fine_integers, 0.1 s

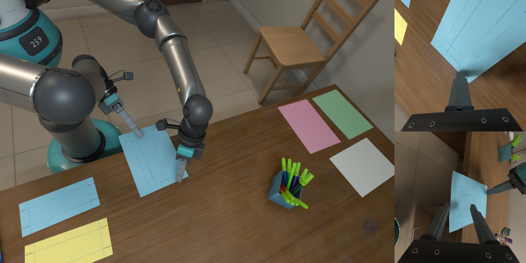R 332 -14 21, 70 -21 -68, 52 -50 69, 50. L 511 -96 16, 3 -40 -91, -6 91 -40, 0. Camera 561 -303 620, -8 52 -85, 93 35 13
33238,-1358,2073,21917,11227,7809,5000,51107,-9597,1602,-972,30599,-6463,0

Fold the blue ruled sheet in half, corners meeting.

33057,-1227,2973,21909,11225,7801,1000,51092,-9606,1411,-976,30610,-6453,17
